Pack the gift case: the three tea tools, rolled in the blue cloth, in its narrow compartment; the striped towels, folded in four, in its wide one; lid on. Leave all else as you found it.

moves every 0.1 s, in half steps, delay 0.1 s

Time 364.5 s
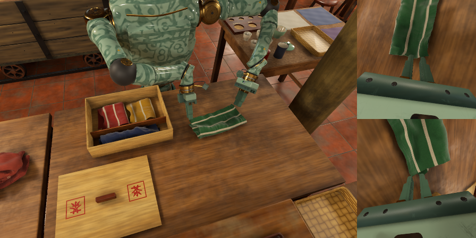C553 R515701397514586452522450417016e452624387 L575699415466576445465544582016e611621505

R495478506515508501500 L509474509516500490500
R496478507517506502500 L512474508516500490503
R495480509515506501500 L511474510515500492500
R496480507513506500500 L509476509513500491500
R498486504509504500500 L506486505
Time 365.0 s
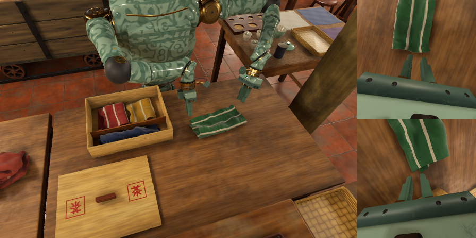C553 R514695399510593463518462409019e449620385 L578693418473586456468535588020e611618506

L502496501503500499500
hold
hold
R502498496504514497505 L504490500504500497500
R502496492509528496509 L511484501506500496500
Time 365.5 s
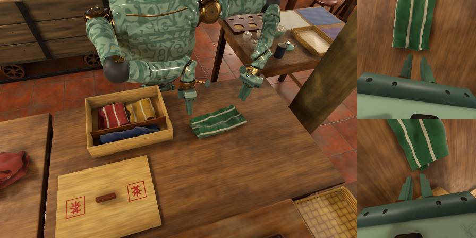C553 R514694399509594467515466407019e448620385 L579691418475588460469532589020e611618506

R503496490510534494500 L513482500506500496500
R505496489510534494503 L515482501507502495500
R505496489510532494500 L513482502507502495500
R505496491510532494504 L513482502507500495500
R503496490510532494500 L513484500507500495500
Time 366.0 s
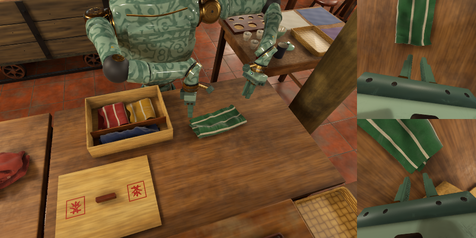C553 R515693396505596474486475404031e448619385 L582687418478591465470528591020e611618505

R505496491511532492504 L513484500506500496500
R505496489511532492500 L513484500506500496500
R505496489512534495504 L513482500505500494500
R505494489512534495500 L514482503507500495500
R505494491510532494503 L514482503507500495500
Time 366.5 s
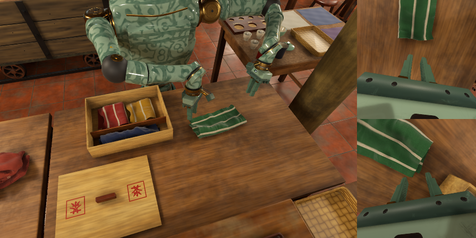C553 R517692393503598483455486412043e447619385 L586682418482594471472523593020e611620504

R505496491510532494500 L513482500507500495500
R505496489510532494504 L513482500507500495500
R505496489510532494500 L513482500506500496500
R505496491510532494500 L513484502506500496500
R507504490509530496500 L511486501505500496500
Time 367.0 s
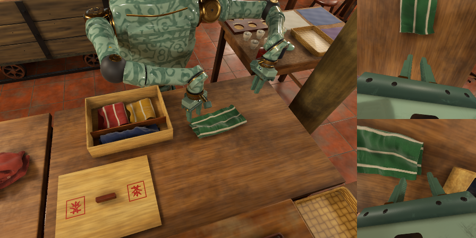C553 R518691391505600492429497429050e446618384 L590677419486596477472518594020e611623502

R509512491507528499500 L507490499504500497500
R508516493509526500500 L507492499504500497500
R507516490509526500500 L509492500504500497500
R507516490507526499500 L507492499504500497500
R508516493507524499500 L505494498504500497500
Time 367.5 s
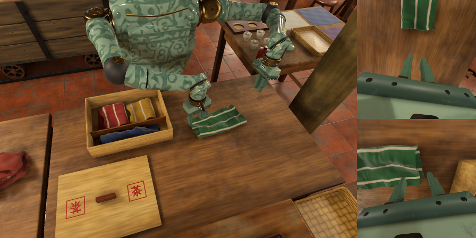C553 R521694388504600499413503451050e448621385 L593674418489598481473515595020e612626500

R505518496504514500500 L504496500503500499500
R502522496
R501526498
R501526498500500500500
R501524498
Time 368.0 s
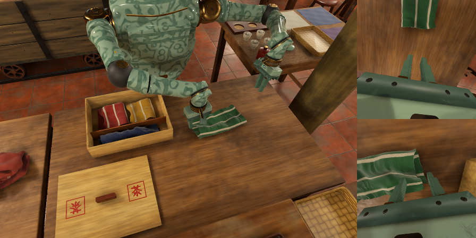C553 R522700386504600502408505462050e450625386 L594674418490598483473514595020e612627498

R501522498
R498514499
hold
hold
hold
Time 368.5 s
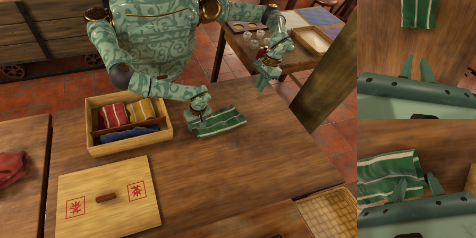C553 R522705386504600502408505462050e450629387 L594674418490598483473514595020e612627498

R500500500
R500502500
R499504502
R499504502
hold
R500502500
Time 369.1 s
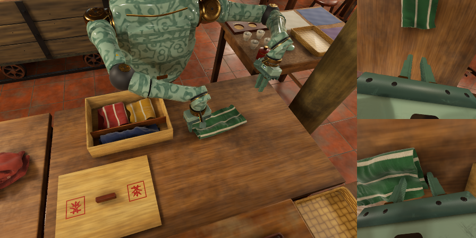C553 R522706386504600502408505462050e450629387 L594674418490598483473514595020e612627498

R501504498
R502504496
R504504493
R504504488
R505504487
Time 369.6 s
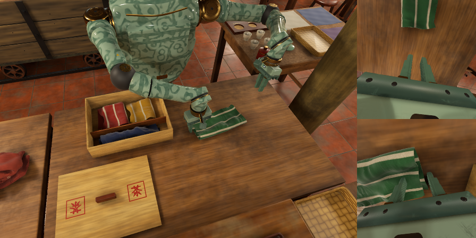C553 R522706385504600503408504462050e451630387 L594673418490598483473514595020e612627498

R505504487
R505502487
R505504485
R506504488
R506502488
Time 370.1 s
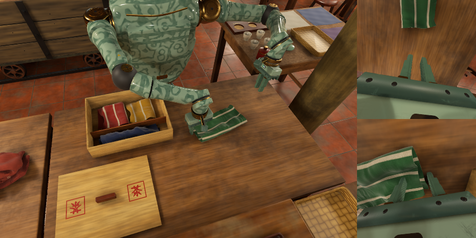C553 R524706382503600502408504462050e452630388 L594673418490598483473514595020e612627498

R506502488
R503504490
R501504494
R501504494
hold
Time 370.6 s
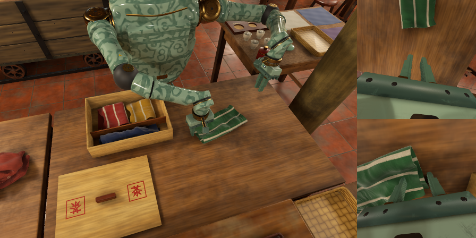C553 R524706381504600502408504462050e453631389 L594673418490598483473514595020e612627498

hold
R501494498499498497500
R502488496497494496500
R504490493497490496500
R507496490499490497500
R508500488500488500500
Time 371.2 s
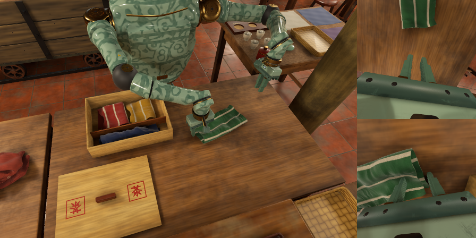C553 R525705379505600502409505459050e453630388 L594674418490598483473514595020e612627498

R508500488500488500500
R505502494
R501506498
hold
hold
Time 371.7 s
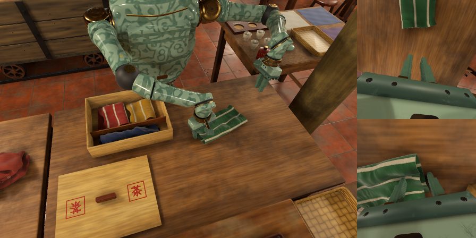C553 R527706377505600502412506452050e455632389 L594674418490598483473514595020e612627498

hold
R499500502
R499502502
R499504502
R500504500
hold
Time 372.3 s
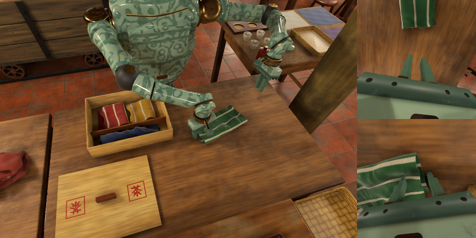C553 R527706377505600502412506452050e455632390 L594674418490598483473514595020e612627498

hold
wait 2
R502504501500500500494
R504504502
R507504504501500498491
R510502507
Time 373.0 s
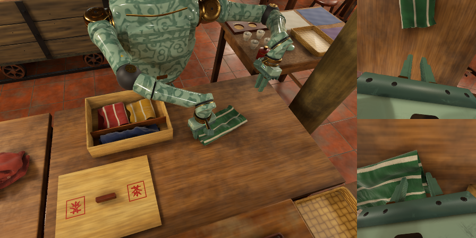C553 R527706377504600502412504452045e456632390 L594674418490598483473514595020e612627498

R510502507502500496493
R508504506
R507504504500500496494
R509502505
R511502505502500496492
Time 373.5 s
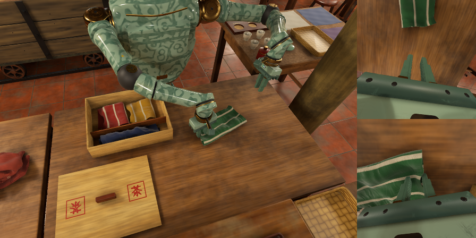C553 R528706378506600502412506452026e456633390 L594673418490598483473514595020e612627498

R511502505503500495500
R506502505503500495494
R506502505503500495500
R509502505503500495496
R511502505
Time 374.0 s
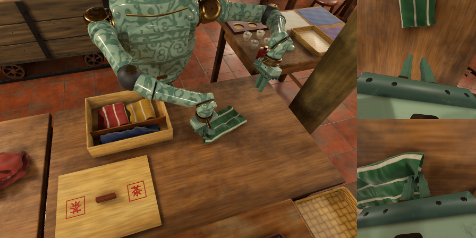C553 R530706379509600504412510453013e456633390 L594673418490598483473514595020e612627498

R509502505501500498495
R507502504
R503502504
R501502503
hold
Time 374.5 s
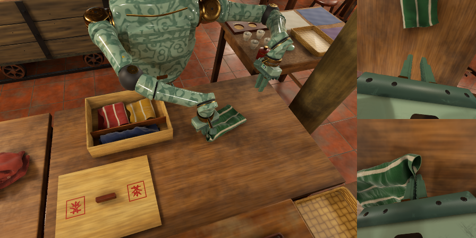C553 R532706380511599505413512453003e457634391 L594674418490598483473514595020e612627498

R500504500
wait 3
R500500500
hold
hold
R497498501
hold
hold
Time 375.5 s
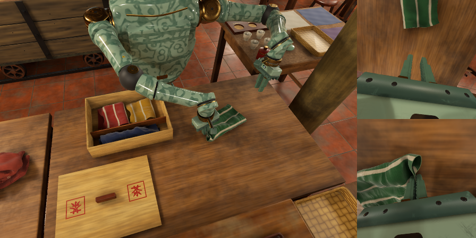C553 R532706380511599505413512453003e457634391 L594674418490598483473514595020e612627498

hold
hold
R500476504498502504500
R501452512497504505500
R502442514497506505500
R500444513497508505500
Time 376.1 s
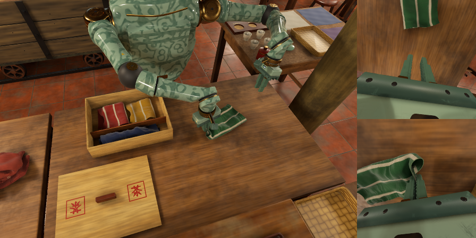C553 R532699382509600504411509454003e457630391 L594674418490598483473514595020e612627498

R498448517497506505500
R497454523496506503500
R496456525497506501500
R497454523497506501500
R497454523497506501500
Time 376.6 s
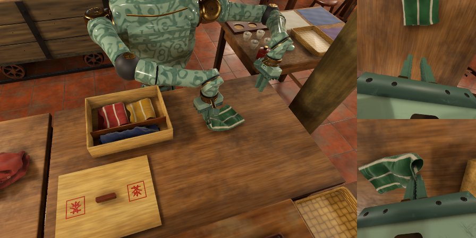C553 R532686387506600500409505460003e457620389 L594674418490598483473514595020e612627498

R497454523497506501500
R497454523497506501500
R495458522497504501500
R497476514497502501500
hold
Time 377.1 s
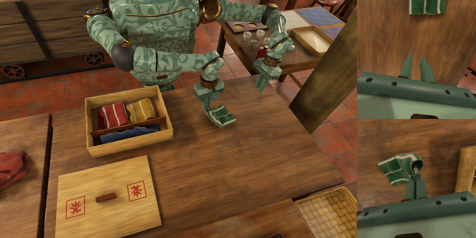C553 R531674393506600496407504464003e456610390 L594674418490598483473514595020e612627498

R500498500
hold
hold
hold
L500498500
R499492502e502486505 L500490500e500496500
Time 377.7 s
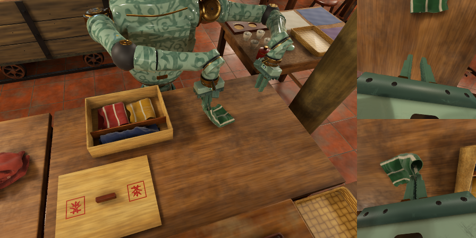C553 R531674393505600496407503464003e456609390 L594674418490598483473514595020e612627498

R499478502e500474509 L499478502e497486501
R499464502e500466513 L498464504e497476501
R498456504e499460515 L498456504498500499500e497468501
R499446502498500499500e499454515 L498448499e496466500
R500446500e499454515 L500446500e497466496
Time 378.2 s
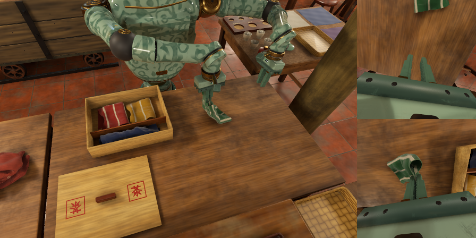C553 R531666393505600496407503464003e456601393 L594666418490598483473514595020e611622499

R499458502e500462513 L499456502e496468498
R499460502e500464513 L499458502e496468498
R498456499e500462513 L500460500e496466498
R498458499e501464512 L497460501e496464498
R500460500e501466512 L497460501e496464498
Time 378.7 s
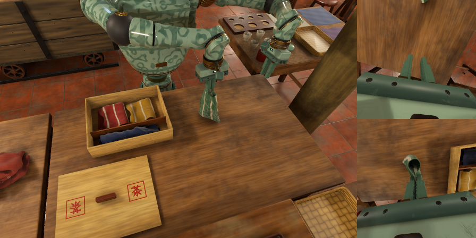C553 R531653393505600495407503464003e456590396 L594653418490598482473514595020e610613498

R499460502e501464512 L500458500e496464498
R497458501e501464512 L500458500e496462498
R497458501e501464512 L500458500e496460498
R500458500e503466513 L500458500e496458498
R500464500e503468511 L500462500e496458498
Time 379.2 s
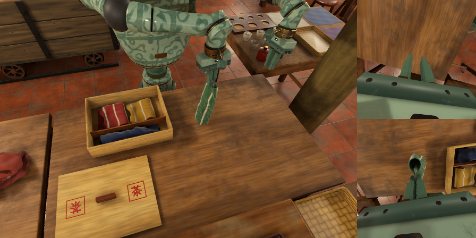C553 R531641393505600495407503464003e456580399 L594641418490598482473514595020e609602498

R500474500502500501500e503474508 L500472500502500501500e496464498
R500486500e502490505 L497486501e498478499
R500496500 L498496499
hold
hold
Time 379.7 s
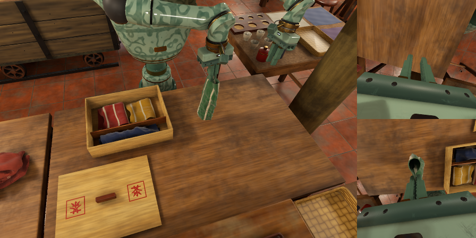C553 R531636393505600496407503464003e456575401 L594636418490598483473513595020e608595498

hold
hold
hold
hold
hold
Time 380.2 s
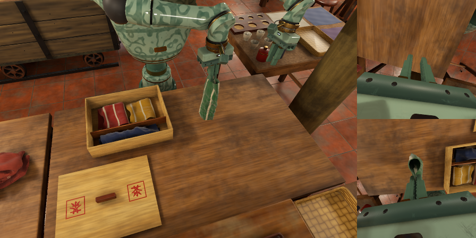C553 R531636393505600496407503464003e456575401 L594636418490598483473513595020e608595498

hold
hold
hold
hold
hold
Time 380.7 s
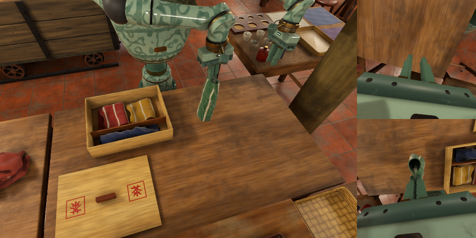C553 R531636393505600496407503464003e456575401 L594636418490598483473513595020e608595498

hold
hold
hold
hold
hold
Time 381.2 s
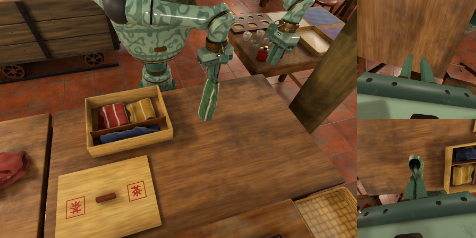C553 R531636393505600496407503464003e456575401 L594636418490598483473513595020e608595498

hold
hold
hold
hold
hold
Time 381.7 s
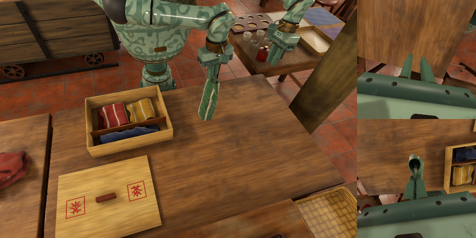C553 R531636393505600496407503464003e456575401 L594636418490598483473513595020e608595498

hold
R483500516499504502500
R467500530499506502500
R460498534499504502500
R461500536501504503500
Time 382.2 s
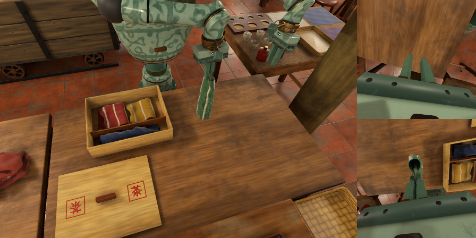C553 R528637396504600495406503466003e453573399 L594636418490598483473513595020e608595498

R461502536501506503500
R462500535501506503500
R462498535501506503500
R462500535499506502500
R462500535499504502500
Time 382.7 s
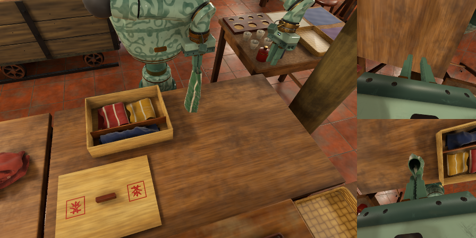C553 R517637406503600495404501471003e445569396 L594636418490598483473513595020e608595498

R462500535501504503500
R458500526
R451502517
R446504513
R446502513
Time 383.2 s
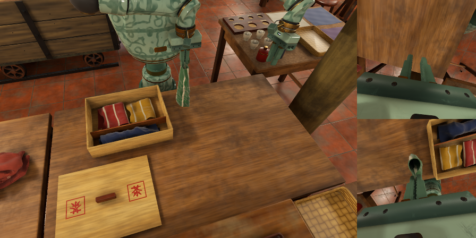C553 R504637413502600494404500474003e437565394 L594636418490598483473513595020e608595498

R448502514
R449502512e457500492
R447506502e455510491
R444512491e448508492
R444514487e446510492
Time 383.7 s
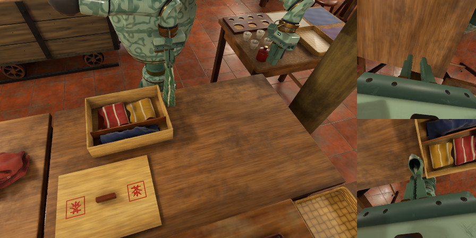C553 R489638415502600494404500474003e425564392 L594636418490598483473514595020e608595498

R443514489
R452514489
R460518491
R463518493502500501500
R463518493
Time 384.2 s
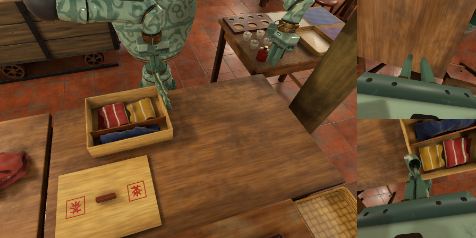C553 R477643412502600495404500474003e411568390 L594636418490598483473513595020e608594498

R463518493502502501500
R463518493
R465518493501500503500
R470520493
R471522494502500501500
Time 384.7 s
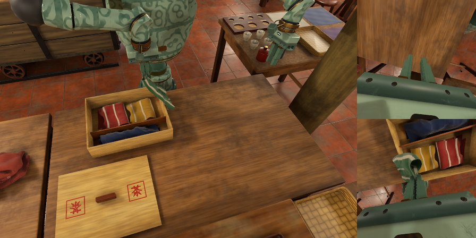C553 R467648410501600496403500474003e400572391 L594636418490598483473513595020e608594498

R470522493
R470522493502500501500
R470522493
R469524495502500501500
R467528494
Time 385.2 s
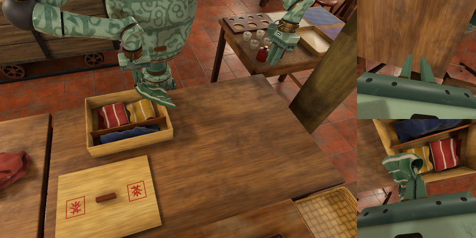C553 R459654408500600498404500474003e391577393 L594636418490598483473513595020e608594498

R465530493502500501500
R467530494
R467528494
R465528493
R465528493
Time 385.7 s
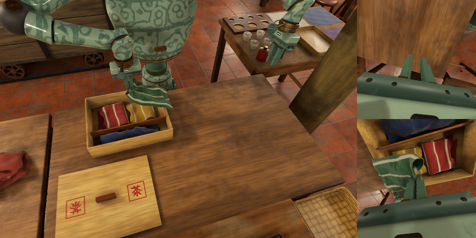C553 R449663406500600499404500474003e382583396 L594636418490598483473513595020e608594498

R467528494
R467522494
R465518493
R466518492
R468516493
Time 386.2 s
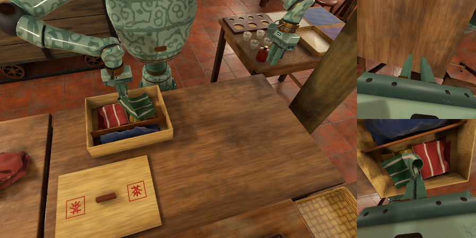C553 R440669404500600499404500474003e373587401 L594636418490598483473513595020e608594498

R471512494
R475508496
R478506495
R480506494
R487504498
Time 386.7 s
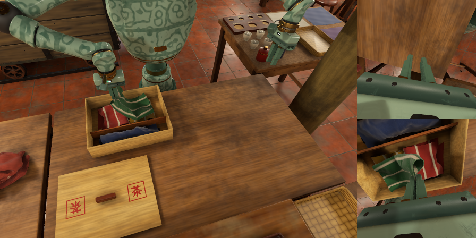C553 R433673402500600499404500474003e367588406 L594636418490598483473513595020e608594498

R496500500
R500498500502500501500
hold
hold
hold
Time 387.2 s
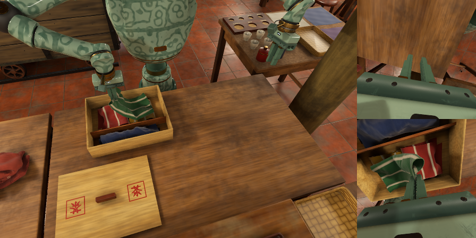C553 R431673402500600500404500474003e366588407 L594636418490598483473513595020e608594498

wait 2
R499508502500496500500
R497516501500492500500
R498520499500492500500
R500518500500492500500
R511512505498492504500
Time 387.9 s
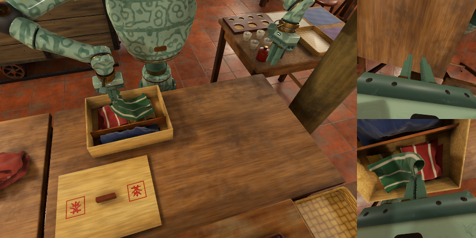C553 R431676402500600500405500469003e366589407 L594636418490598483473513595020e608594498

R524508510495492509500
R531504509495492511500
R531504509495494511500
R529506510496496512500
R526508511496496512500
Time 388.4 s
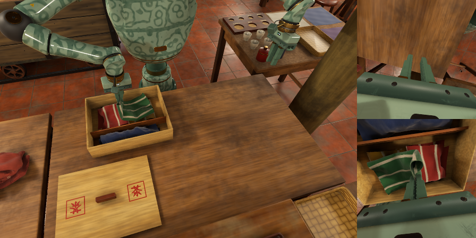C553 R437679404493600496408492463003e376592400 L594636418490598483473513595020e608594498

R525508513495496511500
R525506513495498511500
R526506511495498511500
R526508511496498512500
R524512510496498512500
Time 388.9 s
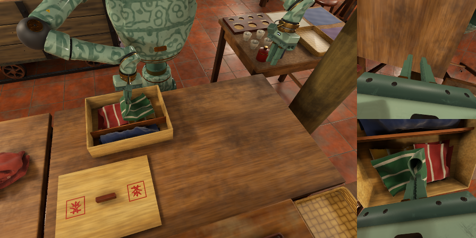C553 R444681407482598491410480461003e392594394 L594636418490598483473513595020e608594498

R522516509494498512500
R523516512494500512500
R524516510495500511500
R522516509495500511500
R522516509494500512500
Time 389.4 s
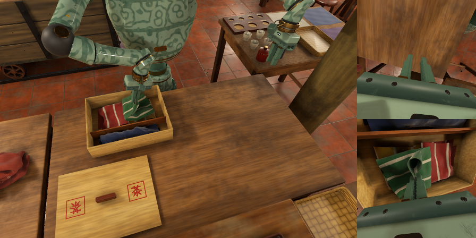C553 R451685410471595487414468461003e409597391 L594636418490598483473513595020e608594498

R521516508496500512500
R516514508495500509500
R514514507496500507500
R514514507496500507500
R515514505496500507500
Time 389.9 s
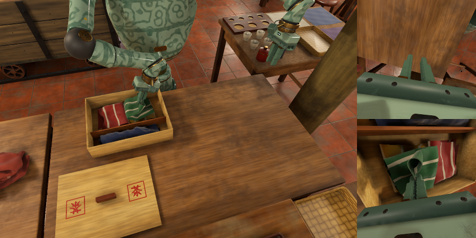C553 R456690412462591483417458463003e423601392 L594636418490598483473513595020e608594498

R513512505496500507500
R507506504497500505500
hold
R499500502
hold
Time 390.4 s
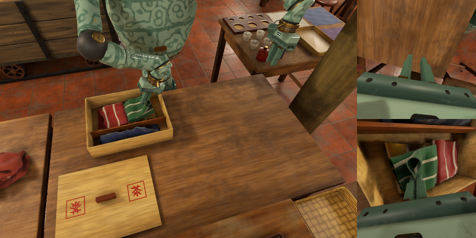C553 R459693413457588480420453464003e430603394 L594636418490598483473513595020e608594498

hold
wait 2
R503502499499500502500
R506504501500500504500
R509506505500500504500
R510506503498500504510
